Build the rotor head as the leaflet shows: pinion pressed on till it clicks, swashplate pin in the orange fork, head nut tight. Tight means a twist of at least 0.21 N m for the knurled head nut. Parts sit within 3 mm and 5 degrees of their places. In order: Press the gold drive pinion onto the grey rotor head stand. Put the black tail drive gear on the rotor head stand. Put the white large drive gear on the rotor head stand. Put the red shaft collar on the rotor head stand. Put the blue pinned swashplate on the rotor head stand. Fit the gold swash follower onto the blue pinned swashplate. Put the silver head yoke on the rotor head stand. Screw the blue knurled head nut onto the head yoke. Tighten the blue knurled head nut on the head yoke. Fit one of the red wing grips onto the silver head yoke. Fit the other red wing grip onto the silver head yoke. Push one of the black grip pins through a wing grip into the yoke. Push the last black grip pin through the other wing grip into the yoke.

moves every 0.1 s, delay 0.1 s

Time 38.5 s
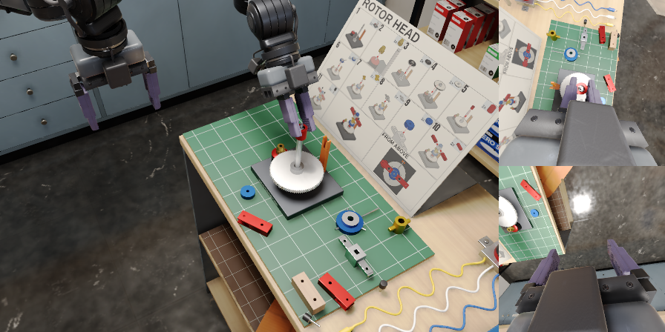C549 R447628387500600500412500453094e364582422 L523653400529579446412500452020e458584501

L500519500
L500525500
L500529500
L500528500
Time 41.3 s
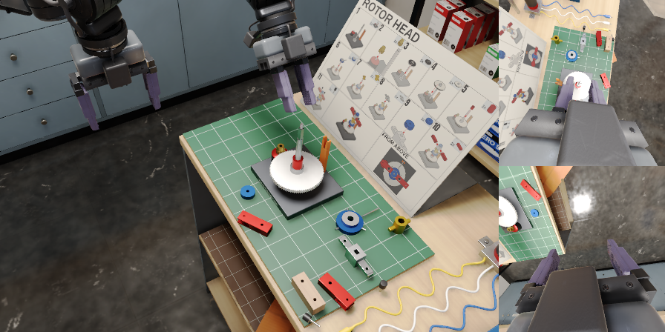C549 R447628387500600500412500453094e364583422 L521639403529579446412500452031e454584506

hold
hold
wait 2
B503500500
B512500500
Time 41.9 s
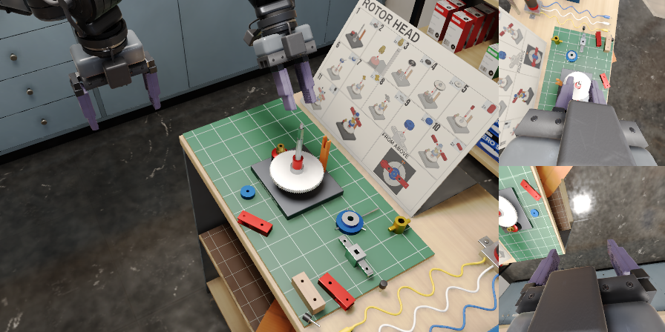C549 R447628387500600500412500453094e364583422 L522639403529579446412500452031e454584506

B525500500
B537500500
B547500500
B555500500
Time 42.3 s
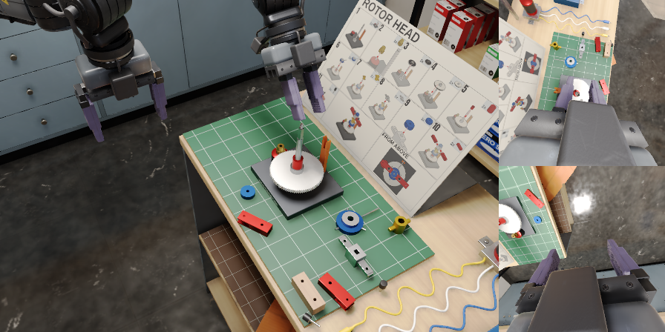C549 R453628376500600500412500453094e371583408 L527639393529579446412500452031e462584492

B560500500
B562500499
B561501499
B557501500
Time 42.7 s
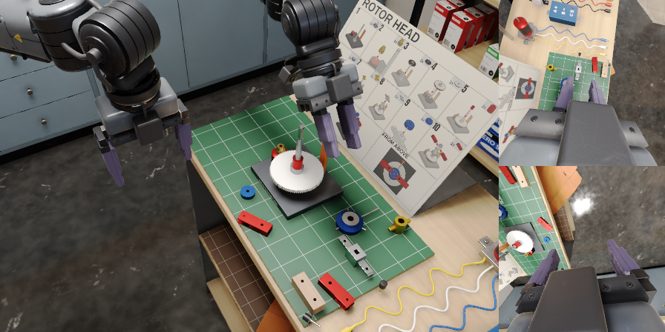C549 R464628356500600500412500453094e381583390 L539639372529579446412500452031e471584474

B551500500
B543500500
B532500500
B520500500
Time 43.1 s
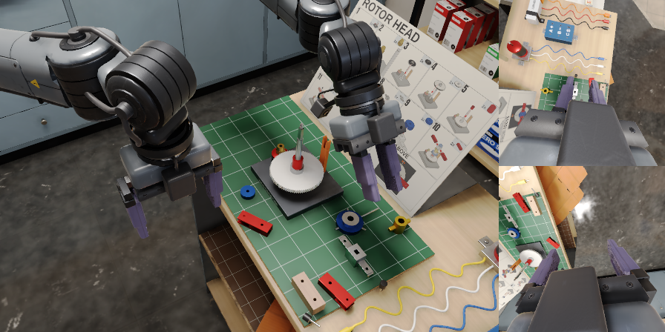C549 R476628333500600500412500453094e394583367 L551638349529579446412500453031e484584451

hold
hold
hold
hold
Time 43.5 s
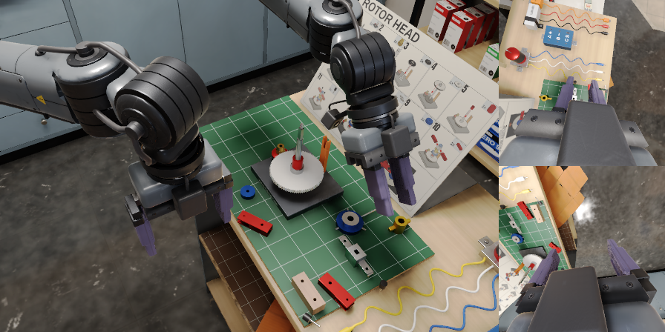C549 R477629331500600500412500453094e394583366 L552639347529579446412500453031e485584450

hold
hold
L499510507503497504517
L498521514506494508500
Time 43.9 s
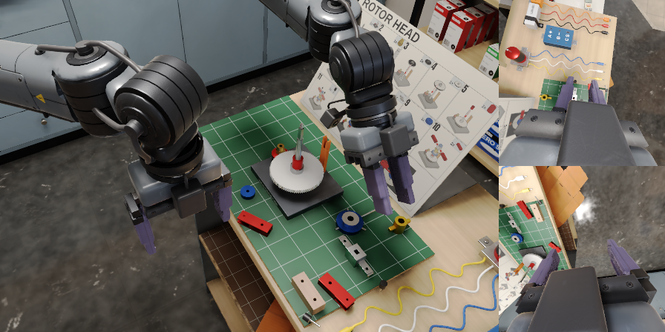C549 R477628331500600500412500453094e394583366 L552639347529579446412499452031e485584449

L497531521509491511500
L497538526511489514500
L497541529513487514500
L496541530514486514500
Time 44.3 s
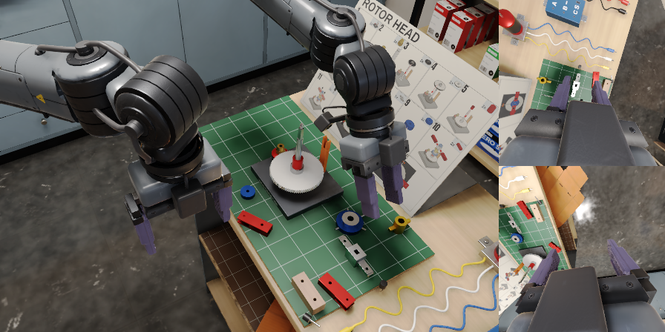C549 R477628331500600500412500453094e394583366 L551654357520591463421492439048e484585444

L495541530514486513500
L496541529515486512500
L497539529515486511500
L497536527514487509500
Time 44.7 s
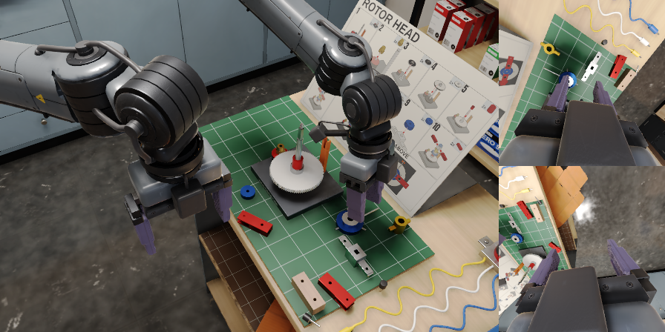C549 R477628331500600500412500453094e394583366 L549673370507599487438494422048e488585437

L497529518510491506500
L499521509505495503500
L500511503
L500503501501500500500
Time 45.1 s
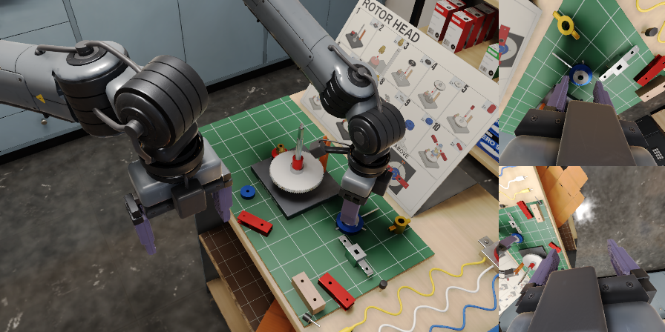C549 R477628331500600500412500453094e394583366 L548684377500600499448499414048e493585433

hold
L500500500
hold
hold
L500509500500501500500
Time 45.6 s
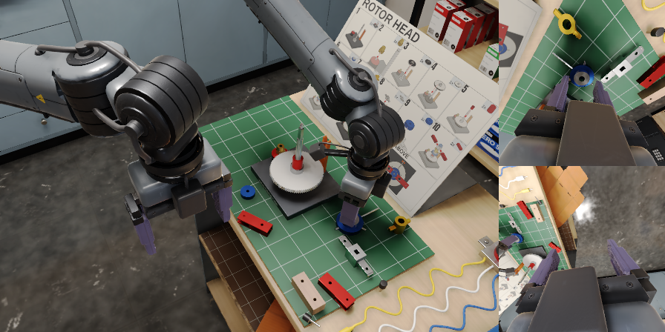C549 R477628331500600500412500453094e394583366 L548685377500600500448500414048e493585433

L500517500500502499500
L500517500
L500512500
L501506500
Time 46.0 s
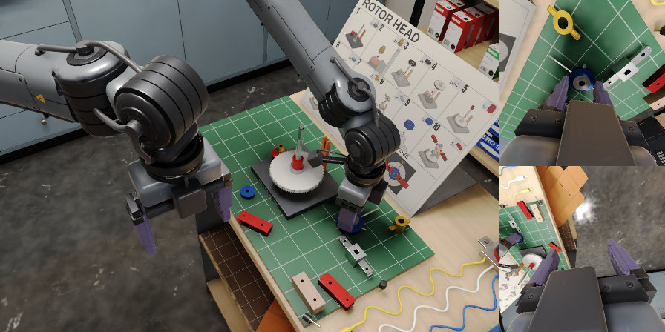C549 R477628331500600500412500453094e394583366 L548691377500600500447500415048e496584430

hold
hold
L500500499500500500460
L499500500500500500460
L500500500500500500460
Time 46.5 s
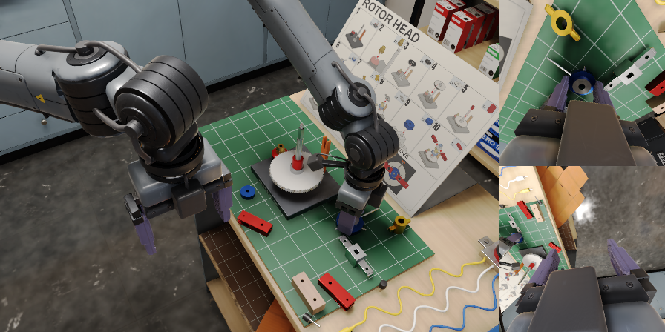C549 R477628331500600500412500453094e394583366 L548692377501600500447501415048e497584430

hold
L500500500500500500463
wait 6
L500500499
Le492501492
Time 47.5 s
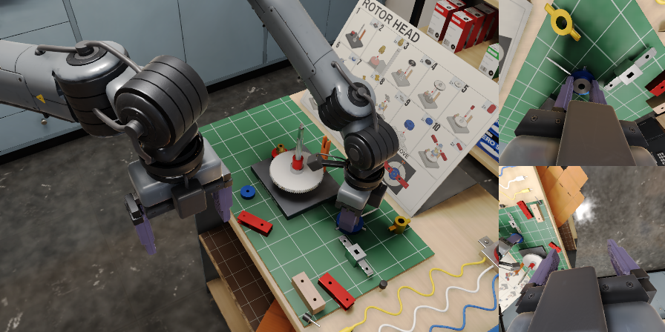C549 R477628331500600500412500453094e394583366 L548692378501600500447501415033e497584430

Le486501487
Le487500486
L501500500500500500500e489500486
L500495501e488500491
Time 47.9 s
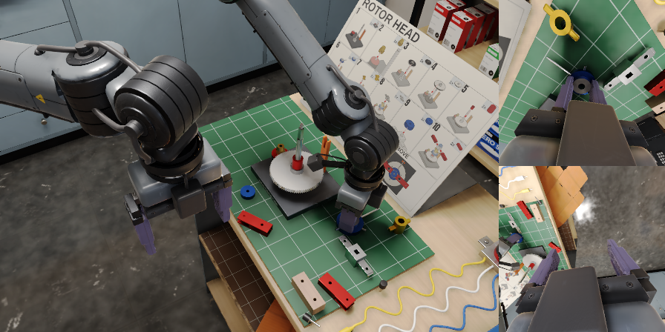C549 R477628331500600500412500453094e394583366 L548692377500600500447500415033e491584424

L498483502e484501503
L495471505
L491459509
L488452511
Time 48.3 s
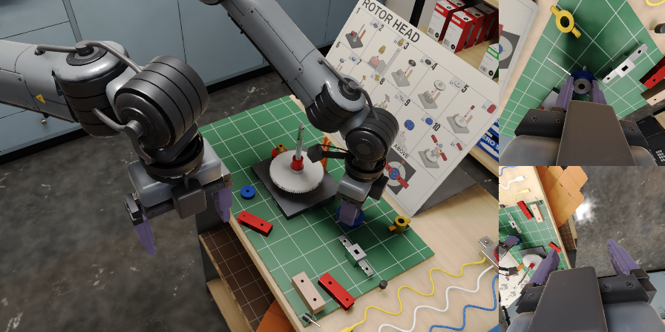C549 R477628331500600500412500453094e395582366 L547682379500600500447500415033e482585430

L486449512
L486448513
L485448513
L484450515
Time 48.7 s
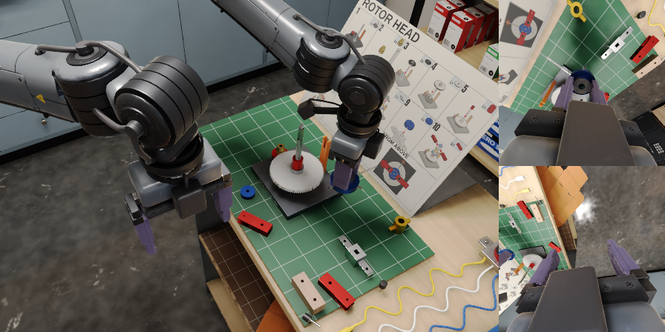C549 R477628331500600500412500453094e395582366 L542662384501600500447500415033e474584439

L481453518
L476461522
L468477529
L467493530500499501500
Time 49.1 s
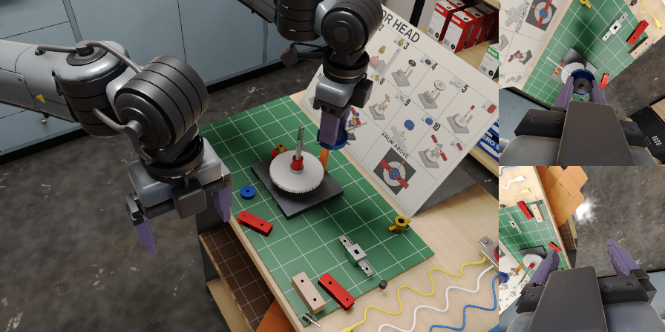C549 R478628331500600500412500453094e395582366 L532640393501600500447500415033e462579456

L476505522
L488509511
L495506505
hold
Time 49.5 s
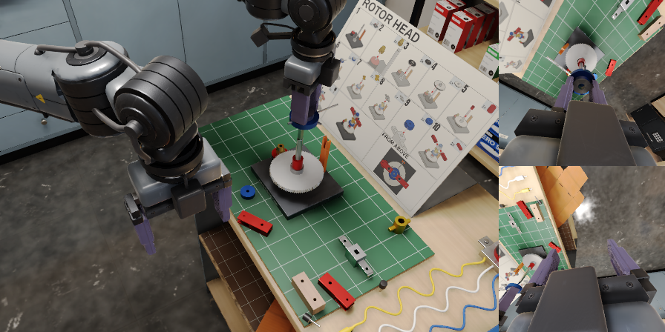C549 R477628331500600500412500453094e394582366 L522642402500600500448500415033e454576460

hold
hold
hold
L500505500
L500510500
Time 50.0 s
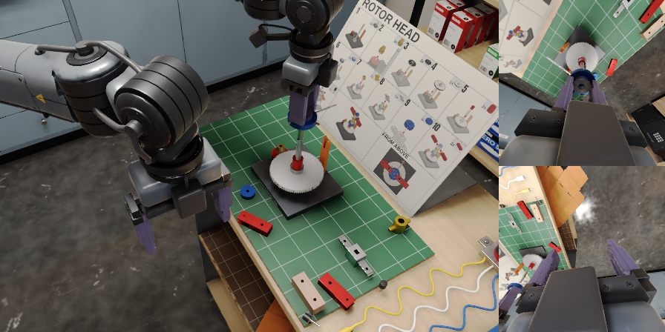C549 R477628331500600500412500453094e394582366 L522643402500600500448500415033e454576460

L500512499
L500511499
L500507500
hold
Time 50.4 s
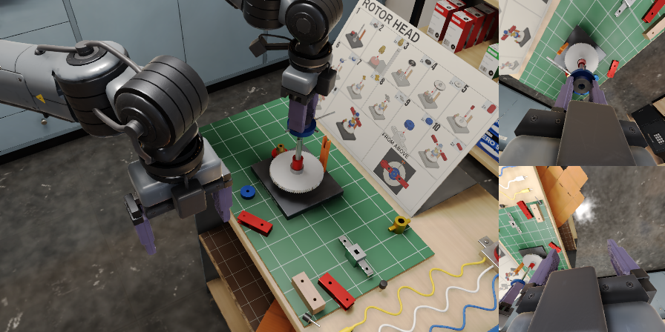C549 R477628331500600500412500453094e394582366 L522648401500600500448500415033e454576458

hold
hold
R489500499 L500493501
R477500497 L500486501501501500500
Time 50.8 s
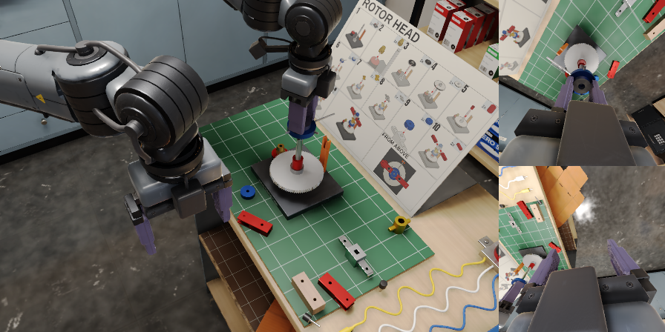C549 R476628330500600500412500453094e393583366 L522647402500600500448500415033e454576458

R464501496 L499486501
R457500495 L500488500
R452500494 L500493500
R451500494 L500498500
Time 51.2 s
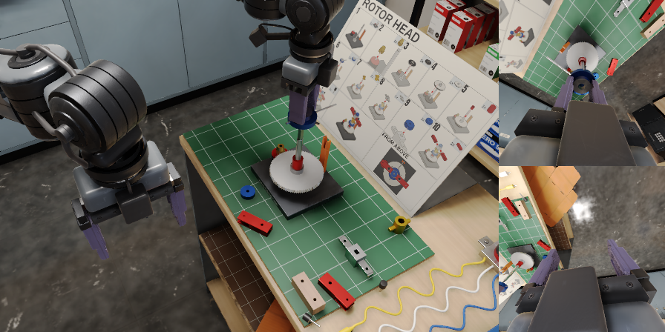C549 R457628328500600500412500453094e378585371 L522642402500600500447500415033e455576461

R451500494
R451501494
R453501494
R457500495
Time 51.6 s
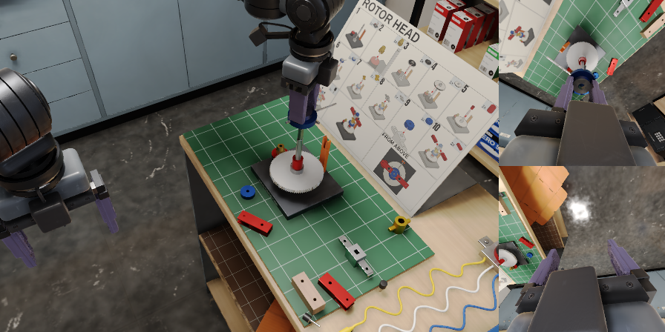C549 R436628326501600500412500453094e365584381 L522642402500600501447500415033e455576461

R466500496
R477500497
R489500498
hold
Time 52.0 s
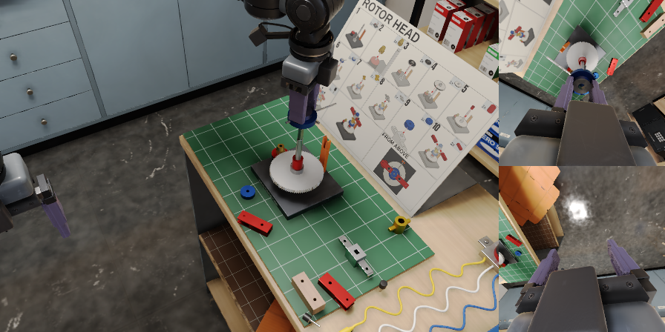C549 R425628325500600500412500453094e360583387 L522642402500600501447500415033e455576461

hold
hold
L499499499 B499501500
L498499498 B499503500
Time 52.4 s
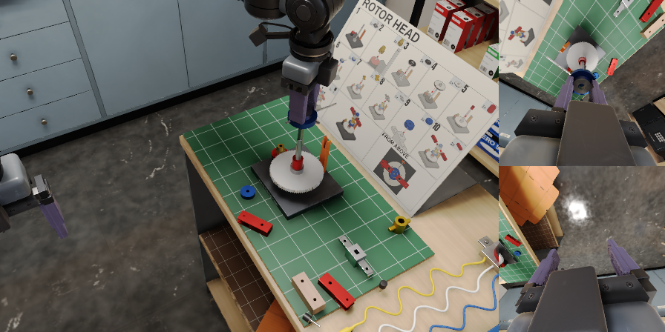C549 R425628325500600500412500453094e360583387 L522642402500600500447500415033e456576461

L496500498 B500505500
L495500497 B500507500
L493500496 B500508500
L491500495 B499510500
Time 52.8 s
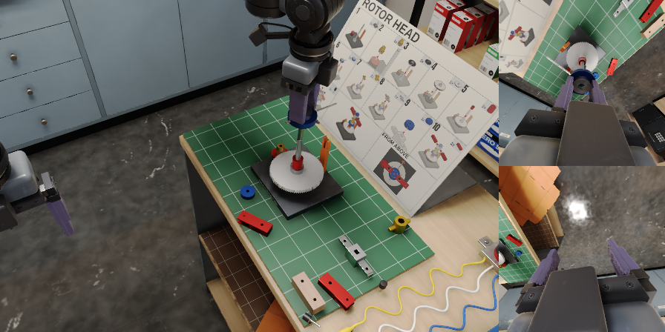C549 R427628326500600500412500453094e362583389 L522642402500600501447501415033e459575465

L490499494 B499511500
L490499494 B500513500
L489500493 B500514500
L488500492 B499514501
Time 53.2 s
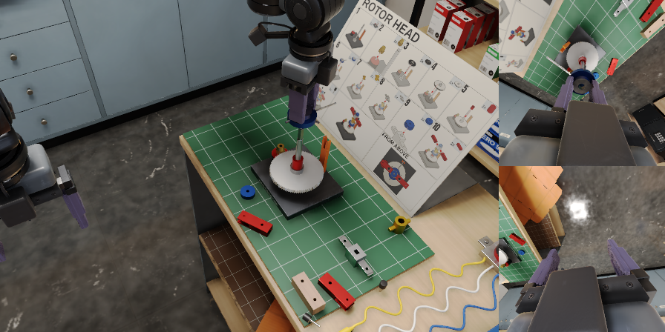C549 R432628329500600500412500453094e367583391 L522641402500600501447501415033e467575472

L486500492 B499515501
L486500492 B499516500
L488499492 B499516500
L487500492 B499515500
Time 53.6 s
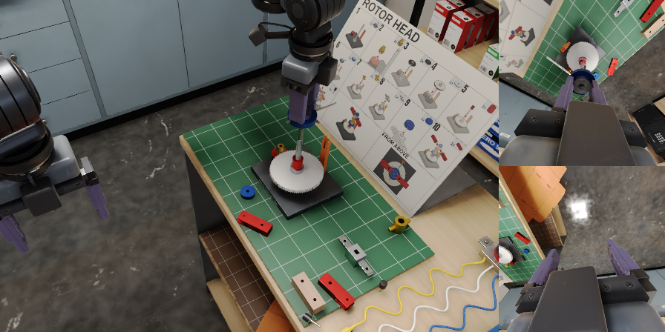C549 R438628333500600500412500453094e373583395 L522641402500600501447501415033e478574479

L487500492 B499515500
L488500492 B500514500
L489499493 B500513500
L489500493 B499513500
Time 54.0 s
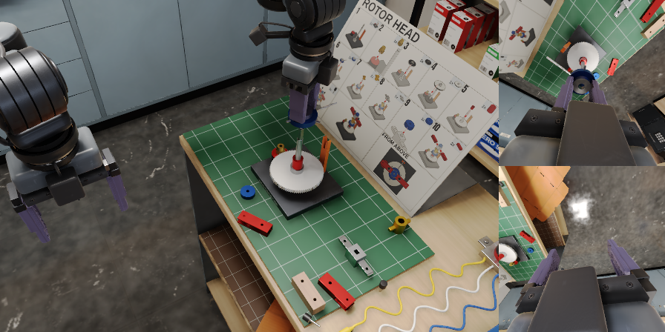C549 R443628336500600500412500453094e377583398 L522642402500600501447501415033e486574483

L490500494 B499512500
L492500496 B500510500
L493500495 B500508500
L494500496 B499506500
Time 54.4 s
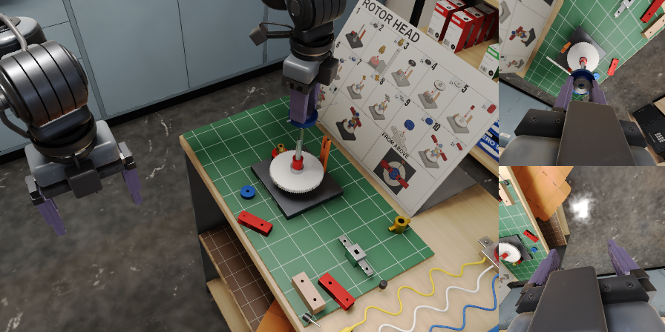C549 R448628338500600500412500453094e383583401 L523642402500600501447500415033e496575487

L496499498 B499504501
L498499499 B500503501
hold
L500500499
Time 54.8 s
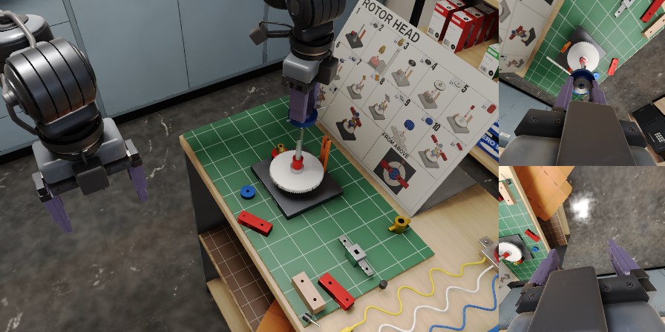C549 R449628339500600500412500452094e384583401 L523641402500600501447500415033e499575488

hold
hold
hold
L500505499
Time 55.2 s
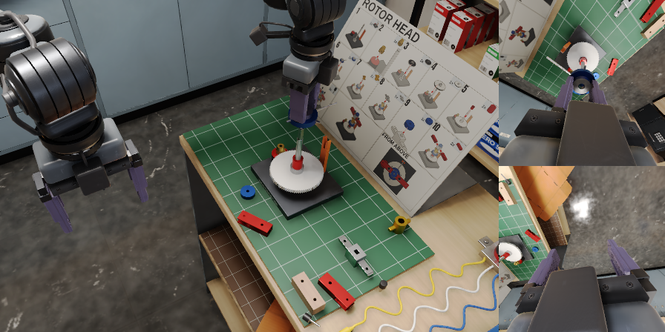C549 R449628339500600500412500452094e384583401 L523642402500600501447500415033e499575488

L499510499
L499512499
L500513500
L500512500
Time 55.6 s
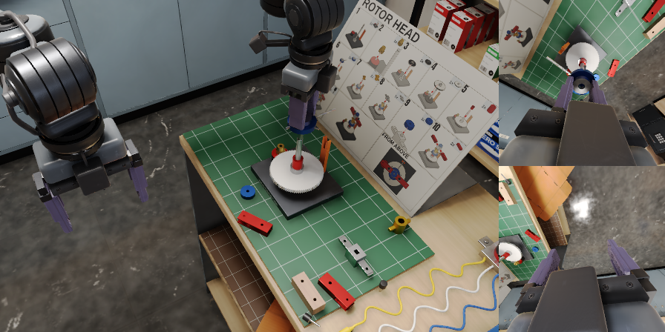C549 R449628339500600500412500452094e384583401 L522647402500600501447500415033e496576486

L500512500
L500512500
L500512500
L500512500
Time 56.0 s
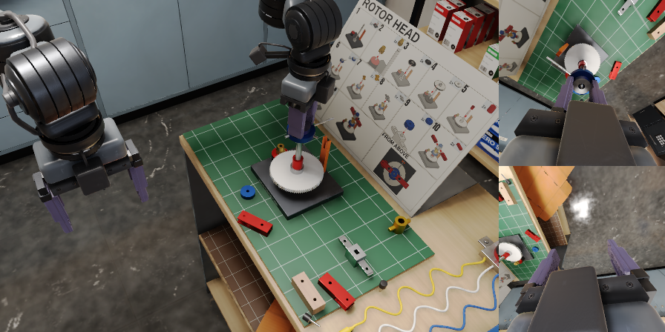C549 R449628339500600500412500452094e384583401 L522652402500600501447500415033e494576484

L500512500
L500512500
L500512500
L500512500
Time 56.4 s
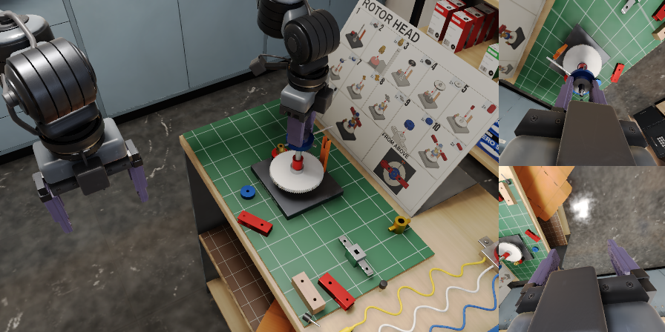C549 R449628339500600500412500452094e384583401 L522658402500600501447500415033e492577482

L500512500
L500512500
L500512500
L500512500
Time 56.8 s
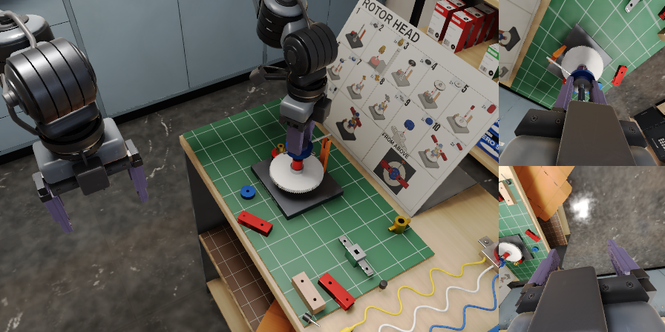C549 R449628339500600500412500452094e384583401 L522664402500600501447500415033e490577480

L500511500
L500510500
L500508500
hold
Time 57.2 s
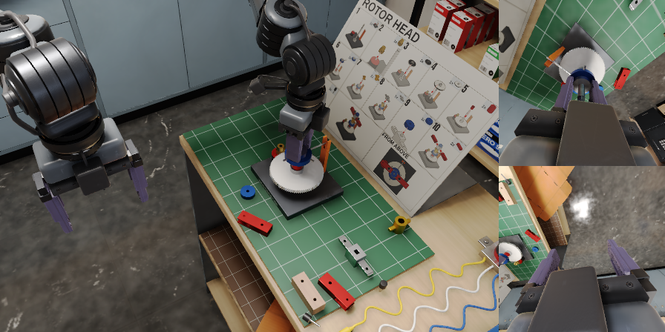C549 R449628339500600500412500452094e384583401 L522668402500600501447500415033e489578478

hold
hold
L500500500500500500511
hold
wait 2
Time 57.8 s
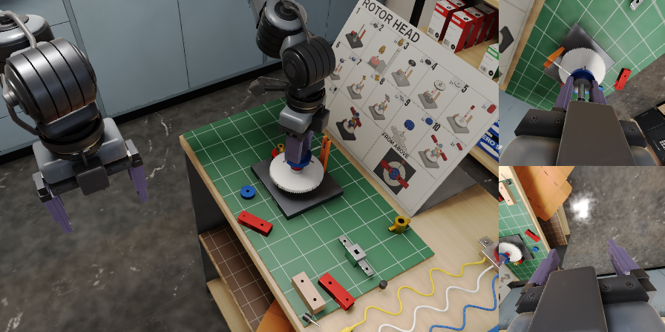C549 R449628339500600500412500452094e384583401 L522668402500600500447500415041e489578477

hold
hold
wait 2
L505492498500497500494
L512487494500493500500
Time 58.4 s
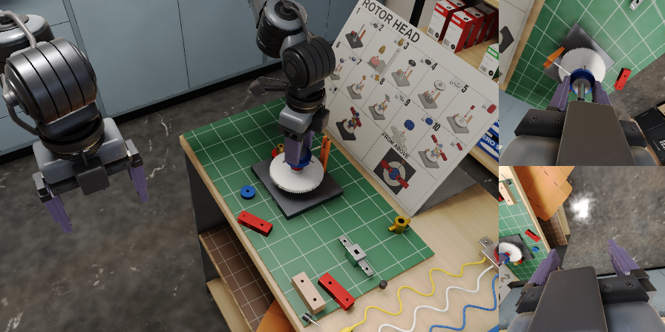C549 R449628339500600500412500452094e384583401 L522668402500600501448500415044e489578477

L524495486499486500500
L535508480500479500500
L540513477500476500500
L542513477500476499500
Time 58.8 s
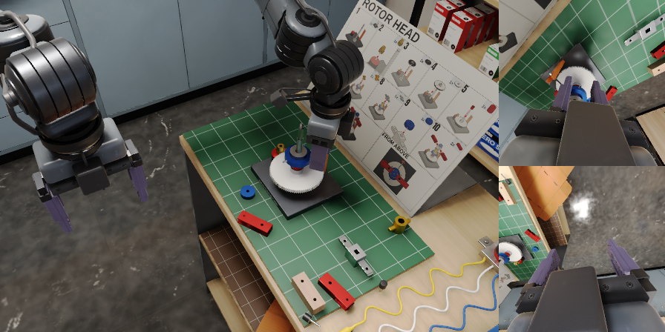C549 R449628339500600500412500452094e384583401 L535668395500600500470500404038e489581468

L542513478500476499500
L543513477500476500500
L542513477500476500500
L541513478500476499500
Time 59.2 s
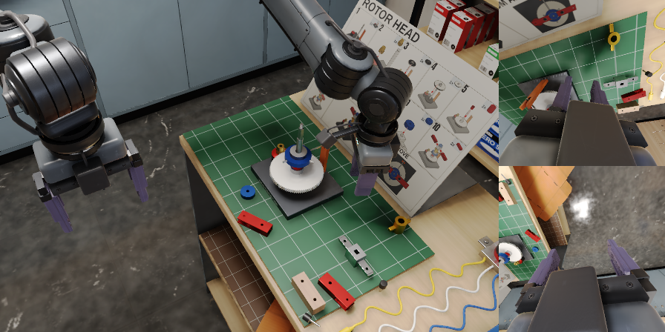C549 R449628339500600500412500452094e384583401 L556675383500600500512500401038e499585443

L540513479500476499500
L538513480500478499500
L527514485500485500500
L514514493500492500500
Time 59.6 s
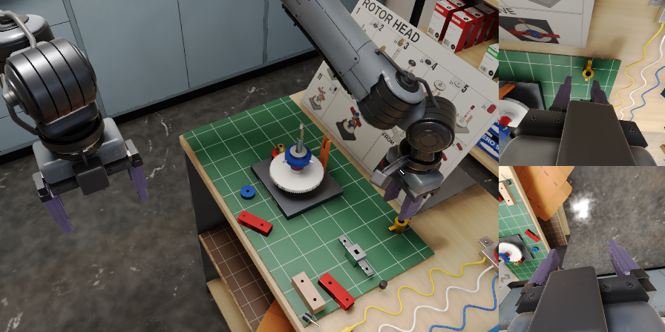C549 R449628339500600500412500452094e384583401 L571681375500600500543500410038e512582425

L504509498
hold
hold
hold
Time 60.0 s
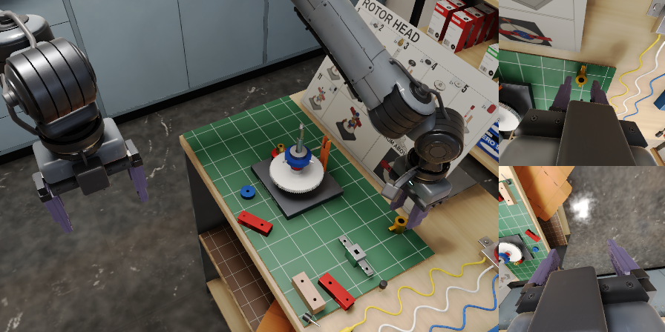C549 R449628339500600500412500452094e384583401 L572683374500600500545500411038e514581423

L500507500500501500500
L500514500500502500500
L500515500
L500512500
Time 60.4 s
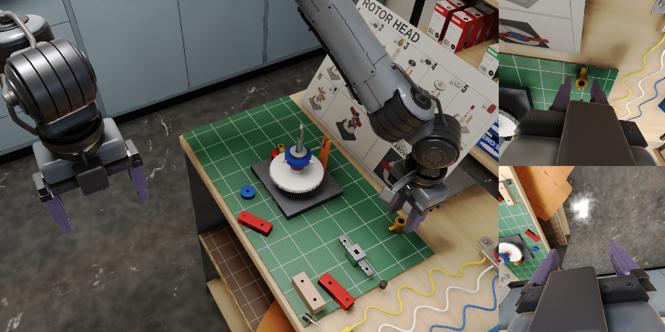C549 R449628339500600500412500452094e384583401 L572688374500600500543500410038e518580421

L500511500
L500509500
L500505500
hold
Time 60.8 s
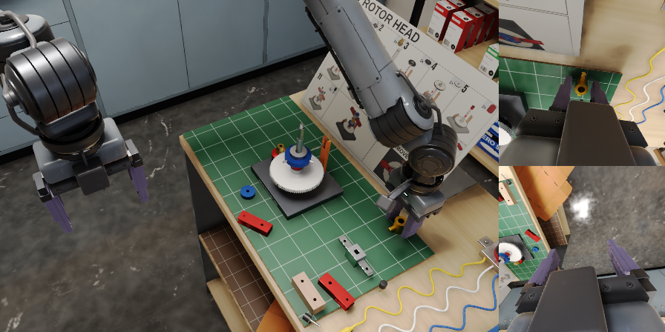C549 R449628339500600500412500452094e384583401 L572692374500600500543500410038e521579419

hold
L500500500500500500462
hold
hold
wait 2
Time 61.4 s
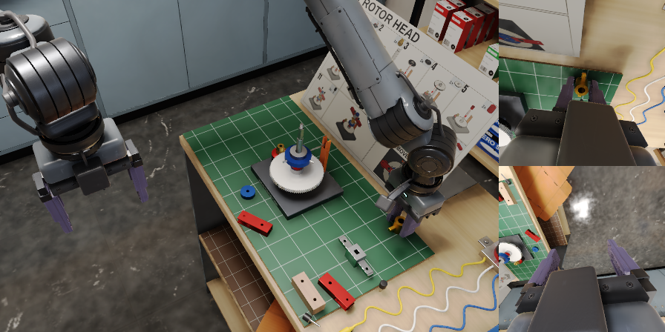C549 R449628339500600500412500452094e384583401 L572692374500600500543500410023e521579419

hold
hold
hold
L498489501500502500500
L495478503500505500500
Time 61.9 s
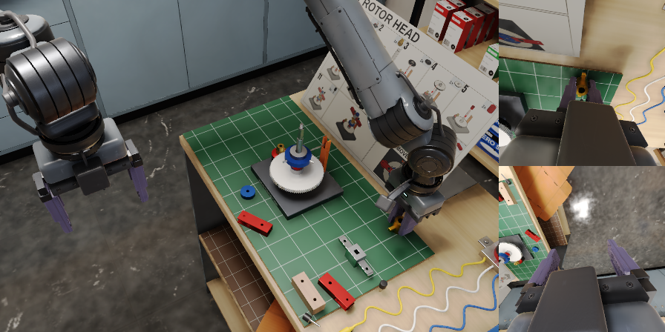C549 R449628339500600500412500452094e384583401 L572690374500600500542500409023e518580421

L485472508500513500500
L477467512500522500500
L472465515500526500500
L471465515500527500500
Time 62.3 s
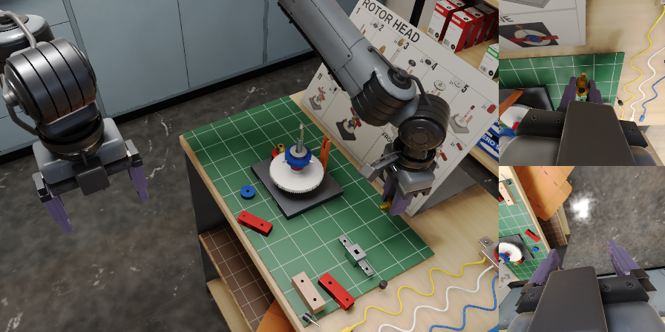C549 R449628339500600500412500452094e384583401 L564676379501600500515499401023e504584436

L471465515500527501500
L471465516501527501500
L472464516501527500500
L471465516500527500500
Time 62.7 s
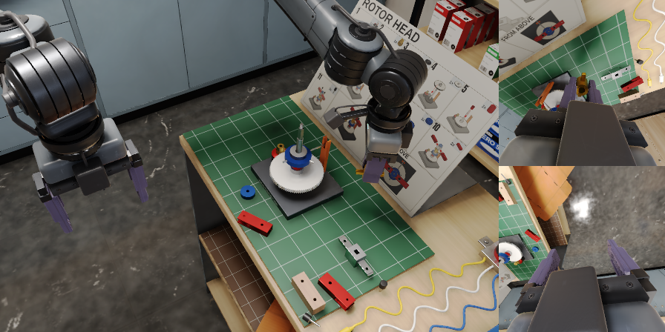C549 R449628339500600500412500452094e384583401 L551660386501600500474500403023e498584456

L471465515500527501500
L471465516500528501500
L470467517500528500500
L468472518501528500500
